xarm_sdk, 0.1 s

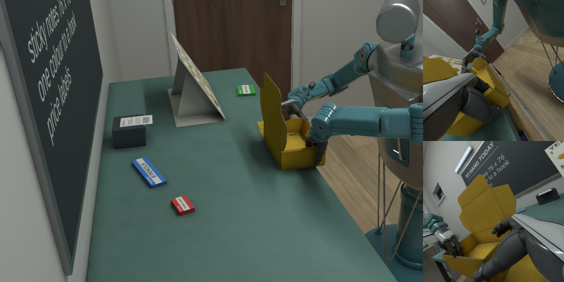R 479 -97 877, -4 97 -25, 97 10 23, 85, tips 15 -6 124, 21 92 126, 4 96 125. L 473 113 843, 0 -4 -100, -1 100 -4, 4, tips 16 -39 123, 21 -58 124, 5 -58 124. Base. Camera 940 1329 1582, -11 -88 -46, -99 15 -6
right.set_servo_cartesian([479.3, -96.7, 876.8, 137.0, -69.9, 137.4])
right.set_gripper_position(756)
right.move_thumb(14.5, -6.2, 124.3)
right.move_index(21.3, 92.0, 125.6)
right.move_middle(4.0, 96.4, 125.5)
left.set_servo_cartesian([472.6, 113.5, 843.3, -177.9, -0.3, -179.4])
left.set_gripper_position(32)
left.move_thumb(16.1, -39.4, 122.7)
left.move_index(21.2, -57.6, 123.7)
left.move_middle(4.5, -58.5, 123.6)
base.move(0.0, 0.0, 0.0)

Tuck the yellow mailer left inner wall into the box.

right.set_servo_cartesian([475.3, -99.3, 908.9, 142.0, -68.9, 134.6])
right.set_gripper_position(663)
right.move_thumb(15.5, -5.2, 124.5)
right.move_index(21.3, 81.0, 125.6)
right.move_middle(3.8, 85.3, 125.4)
left.set_servo_cartesian([472.8, 113.0, 842.2, -177.9, -0.2, -179.4])
left.set_gripper_position(0)
left.move_thumb(18.0, -62.0, 112.1)
left.move_index(20.0, -44.5, 118.1)
left.move_middle(4.7, -51.6, 120.6)
